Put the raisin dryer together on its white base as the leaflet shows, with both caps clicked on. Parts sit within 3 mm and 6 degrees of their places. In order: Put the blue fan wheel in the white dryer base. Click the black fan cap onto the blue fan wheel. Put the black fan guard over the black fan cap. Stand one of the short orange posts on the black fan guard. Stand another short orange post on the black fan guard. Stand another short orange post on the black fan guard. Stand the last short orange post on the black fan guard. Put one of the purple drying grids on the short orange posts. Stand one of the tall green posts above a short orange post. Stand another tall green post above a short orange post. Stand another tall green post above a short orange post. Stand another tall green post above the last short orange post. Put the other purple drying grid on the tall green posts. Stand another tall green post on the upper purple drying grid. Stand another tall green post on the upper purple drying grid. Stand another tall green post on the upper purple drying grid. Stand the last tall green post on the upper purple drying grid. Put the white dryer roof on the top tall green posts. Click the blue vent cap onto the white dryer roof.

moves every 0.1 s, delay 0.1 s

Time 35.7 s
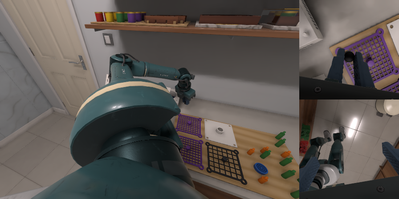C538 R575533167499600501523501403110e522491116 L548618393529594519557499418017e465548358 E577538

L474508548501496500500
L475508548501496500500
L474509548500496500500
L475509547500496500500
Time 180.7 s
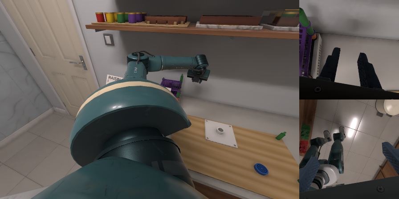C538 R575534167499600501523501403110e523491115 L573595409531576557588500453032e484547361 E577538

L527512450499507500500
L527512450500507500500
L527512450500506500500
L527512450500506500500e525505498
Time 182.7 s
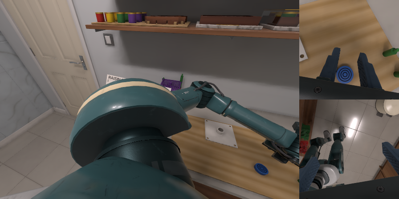C538 R575533167499600500523501403110e522491115 L631620306553577537556501417032e546566330 E577538

L526512450499507500500
L526511451499507499500
L524510454500506499500
L520509460500505500500
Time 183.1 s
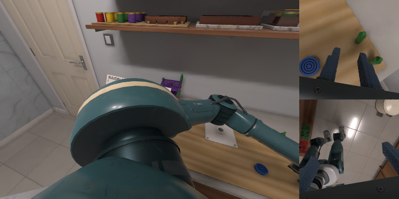C538 R575533167499600500523501403110e522491116 L641624288556577532550500413032e553569317 E577538

L515507471500504500500
L510504482500503500500
hold
L501500498
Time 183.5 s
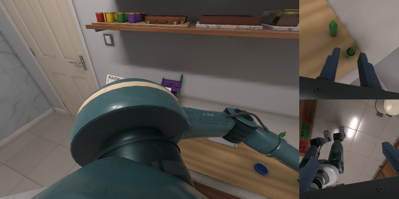C538 R575533167499600501523501403110e522491116 L648628274557577529544501410032e558570303 E577538

hold
L500500500
L502503501
L506509503
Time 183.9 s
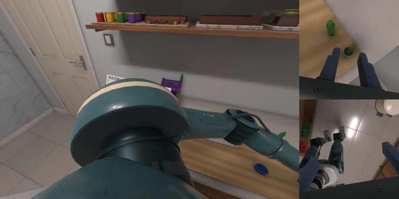C538 R575533167499600501523501403110e522491115 L648628275557577529544500410032e558570303 E577538

L509515504
L512520506
L511521505500501499500
L507521503
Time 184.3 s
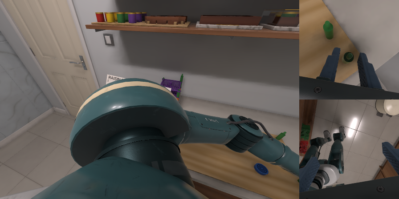C538 R575533167499600501523501403110e522491115 L652635277558577528544500410032e558573297 E577538

L503517501
L501514500
L500510500
hold
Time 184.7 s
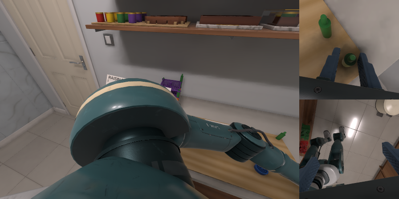C538 R575533167499600501523501403110e522491115 L653642277558576528543500410032e558575293 E577538

hold
hold
L500500500500500500468
hold
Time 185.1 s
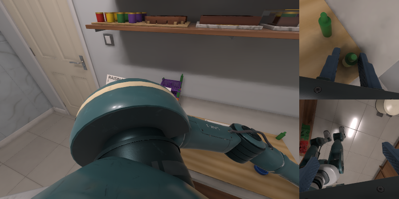C538 R575533167499600501523501403110e522491115 L653642277558576528543500410029e558576293 E577538

hold
hold
hold
hold
L500494500
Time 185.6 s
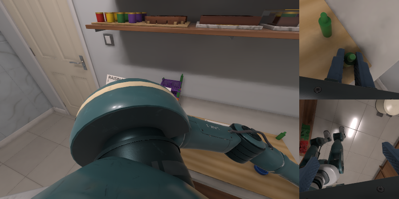C538 R575533167499600501523501403110e522491115 L653642277558576528543500410018e558576293 E577538

L499485502500499500500
L492480513500497500500
L481483529500495500500e493491544
L473486542500494500500
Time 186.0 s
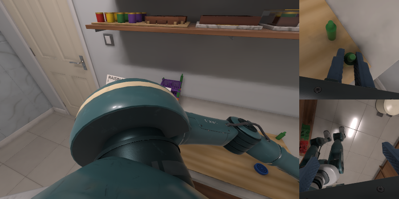C538 R575533167499600501523501403110e522491116 L651636280558576530546500411018e557574298 E577538

L469487548500493501500
L468487549500492501500
L468487550500492501500
L468488550500492500500
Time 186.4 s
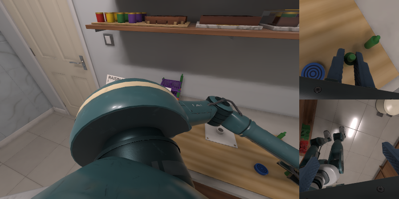C538 R575534167499600501523501403110e522491115 L638630299554576535554500416018e550571320 E577538

L467487550500492500500
L467487549500492501500
L467487549500492501500e469487535
L467487549500492500500e468486532
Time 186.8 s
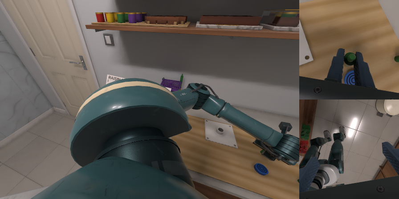C538 R575534167499600501523501403110e523491115 L622624322550577541564500423018e535566340 E577538

L467487549500492500500e466488529
L468487549500492500500e465488526
L468487549500492501500e465487523
L468486548500492501500e463486521
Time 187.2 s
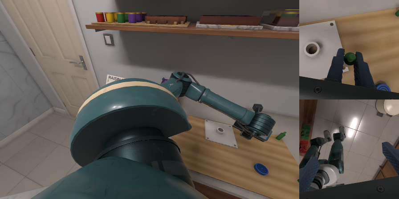C538 R575533167499600501523501403110e522491115 L609618342545577546572500431018e520561352 E577538

L468486548500492500500e463487518
L468487548500492500500e464487515
L468487548501492500500
L468487547500493500500
